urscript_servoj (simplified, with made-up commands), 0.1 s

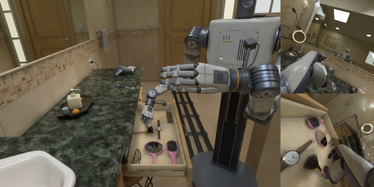R joints -37 17 29 100 80 -44 -102, 304 -428 51, 38 -20 -90, 72 67 15, 15, tips 17 26 106, 17 69 108, 6 44 74, -10 40 66, -21 39 60. L joints 38 -12 0 94 58 -67 16, 621 -49 550, -3 -96 -26, -89 15 -42, 96, tips 15 12 123, 21 -106 124, 4 -106 125, -13 -107 122, -28 -104 102. Torso joints 697. Base. Camera 1070 184 713, -71 -59 -39, -62 78 -5
right: servoj([-0.6406, 0.2955, 0.5031, 1.7468, 1.4049, -0.7691, -1.7756])
right: rq_move(214)
right: set_thumb([0.017, 0.026, 0.106])
right: set_index([0.017, 0.069, 0.108])
right: set_middle([0.006, 0.044, 0.074])
right: set_ring([-0.010, 0.040, 0.066])
right: set_little([-0.021, 0.039, 0.060])
left: servoj([0.6718, -0.2092, 0.0055, 1.6479, 1.0155, -1.1741, 0.2818])
left: rq_move(0)
left: set_thumb([0.015, 0.012, 0.123])
left: set_index([0.021, -0.106, 0.124])
left: set_middle([0.004, -0.106, 0.125])
left: set_ring([-0.013, -0.107, 0.122])
left: set_little([-0.028, -0.104, 0.102])
set_torso([0.697])
set_base([0.000, 0.000, 0.0000])

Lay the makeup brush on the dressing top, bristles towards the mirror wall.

right: servoj([-0.6302, 0.3101, 0.5063, 1.7160, 1.4416, -0.7889, -1.8105])
right: set_thumb([0.017, 0.025, 0.106])
right: set_index([0.016, 0.069, 0.108])
right: set_middle([0.006, 0.044, 0.075])
set_base([0.000, 0.000, 0.0001])
